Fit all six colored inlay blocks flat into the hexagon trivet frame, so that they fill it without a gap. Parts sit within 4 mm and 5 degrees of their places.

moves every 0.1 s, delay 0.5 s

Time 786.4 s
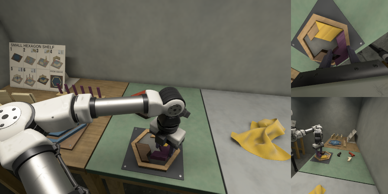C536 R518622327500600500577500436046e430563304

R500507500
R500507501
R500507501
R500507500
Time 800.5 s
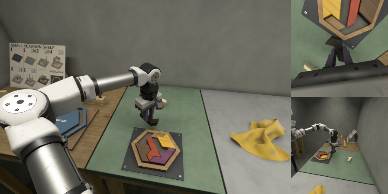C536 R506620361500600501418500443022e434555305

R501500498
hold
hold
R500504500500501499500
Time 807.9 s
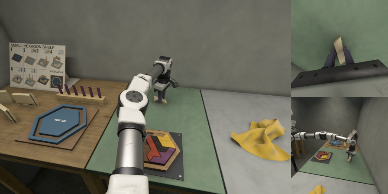C536 R525632419500600500445500416022e490574336

R497470492500496500500
R494481483500490500500
R489491471500481500500
R486497459500475499500
R483499449500470499500e439477476
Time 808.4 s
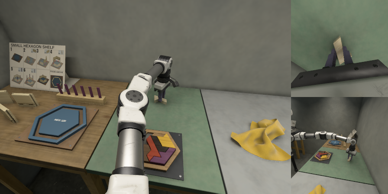C536 R525628419500600500445500416022e490571335

R481499444499466499500
R480500441499464499500
R479501441499464499500e450489468
R479500440499464499500e451500468
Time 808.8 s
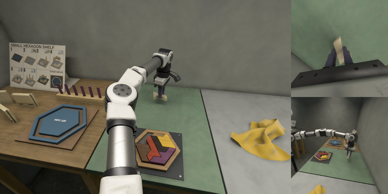C536 R521620410499600501462500407022e472564331

R480500441499464499500e456503468
R481501442499464499500e461498465
R481502444499465499500e464504466
R484503454499471499500e471505471
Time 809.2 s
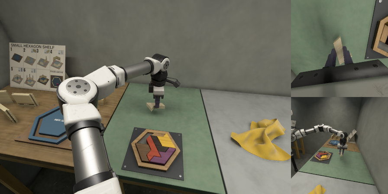C536 R513620386500600501510501401022e450555318

R489503468499480500500e482501479
R494502482499489500500
hold
hold
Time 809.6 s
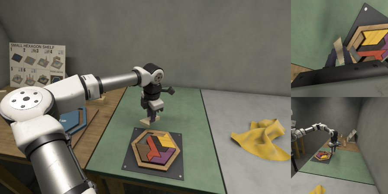C536 R505621362500600501558501419022e432555303

hold
R501503500499499500500
R501506500499499501500
R501507500499500501500
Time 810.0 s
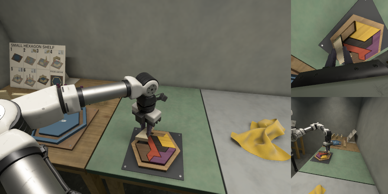C536 R501622350500600500577500436022e427555297

R500507500
R500507500
R500507500
R501507500
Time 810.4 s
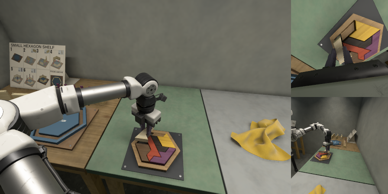C536 R501623350500600499577500436022e428556298

R500506500
R500503500
R500501500
hold
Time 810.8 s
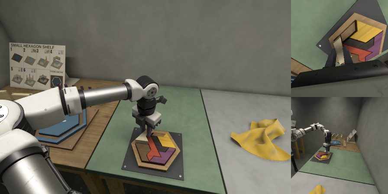C536 R501626350499600499577500436022e428557299

hold
R500500500500500500510
R500500500500500500507
hold
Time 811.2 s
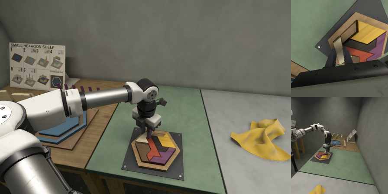C536 R501628350499600499577500436022e428558299

hold
R500498500
R500494500
R500493500
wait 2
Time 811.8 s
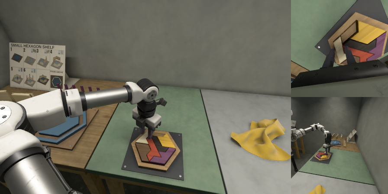C536 R501628350499600499577500436029e428558299

hold
R498499498500500500471
R497498496
R497499496
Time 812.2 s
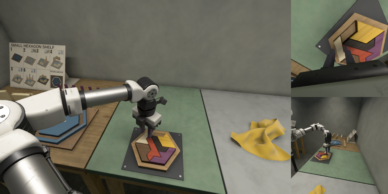C536 R501626350499600499577500436029e428557299

R498501498500500499500
R499504500
R499506500
R500507500
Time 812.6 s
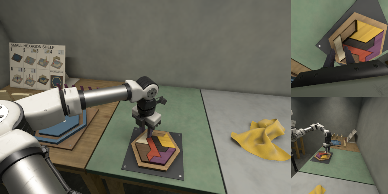C536 R501625349499600499577500436029e427557298

R500506500
hold
R500502500
hold
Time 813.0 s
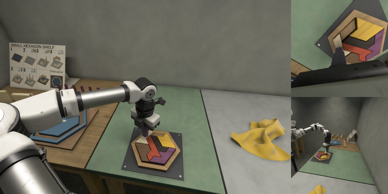C536 R500627349500600499577499436000e427558297

hold
R500483500500500500540
R501465500501500500540
R502456500503500498540e497489490
R504459500506500495540e491504490
R506463501510500491540e486511486
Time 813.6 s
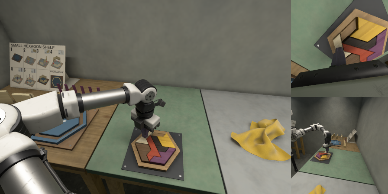C536 R500628349500600499577499436000e426558297

R509467502514500488540e484509480
R510471502516500487540e483510477
R510475502516500487532e483514478
R510480502516500487500e484513477
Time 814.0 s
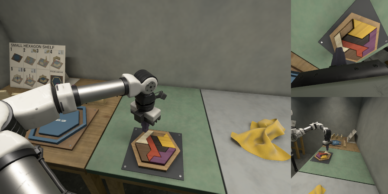C536 R500614349502600502577500436012e425555294

R509486502515500487500e485512476
R507492501512500490500e488512481
R505497501508500493500e492512488
R503500500504500496500
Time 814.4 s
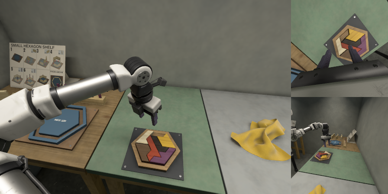C536 R504601349518596522577500436069e418559285

hold
hold
hold
hold
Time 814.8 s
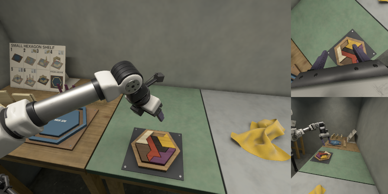C536 R508596350533586540577500436080e414564278

hold
hold
hold
hold
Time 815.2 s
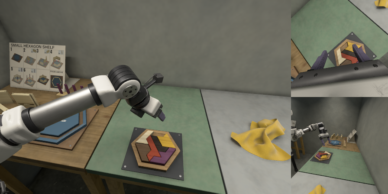C536 R508595350535584542577500436080e413565277

hold
hold
hold
hold
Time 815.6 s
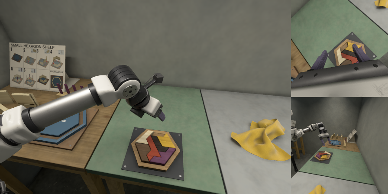C536 R508596350535584542577500436080e413565277

hold
hold
hold
hold
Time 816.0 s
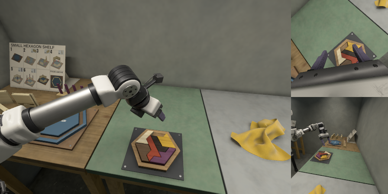C536 R508596350535584542577500436080e413565277

done
